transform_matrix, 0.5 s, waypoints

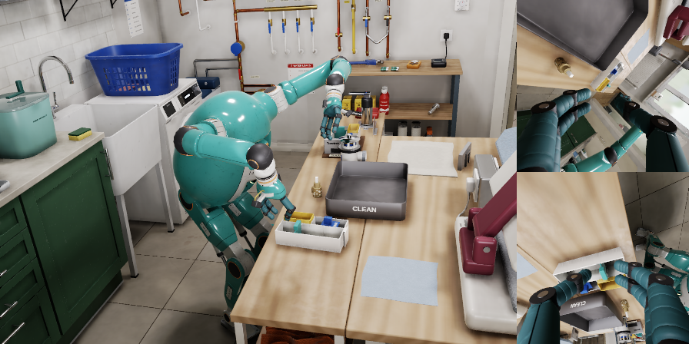R 525 -483 145, 0 34 -94, -100 6 2, 32, tips 0 -25 145, 12 24 147, -12 25 147. L 469 4 228, 26 -76 -59, 68 -29 67, 34, tips 0 26 145, 12 -25 146, -12 -25 147. Base. Camera 1242 -1634 899, -51 76 -41, 85 53 -8
right matrix: -0.065 -0.998 -0.001 0.525 -0.939 0.061 0.339 -0.483 -0.338 0.023 -0.941 0.145; gripper: 0.032; thumb: 0.000 -0.025 0.145; index: 0.012 0.024 0.147; middle: -0.012 0.025 0.147
left matrix: 0.684 0.682 0.258 0.469 0.576 -0.289 -0.764 0.004 -0.447 0.672 -0.591 0.228; gripper: 0.034; thumb: 0.000 0.026 0.145; index: 0.012 -0.025 0.146; middle: -0.012 -0.025 0.147
base: 0.000 0.000 0.000

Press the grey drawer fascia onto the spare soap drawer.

right matrix: -0.064 -0.998 -0.002 0.525 -0.939 0.060 0.340 -0.483 -0.339 0.023 -0.941 0.145
left matrix: 0.684 0.682 0.259 0.469 0.577 -0.289 -0.764 0.003 -0.446 0.672 -0.591 0.228; thumb: 0.000 0.027 0.145; index: 0.012 -0.024 0.147
base: 0.039 -0.008 -0.301
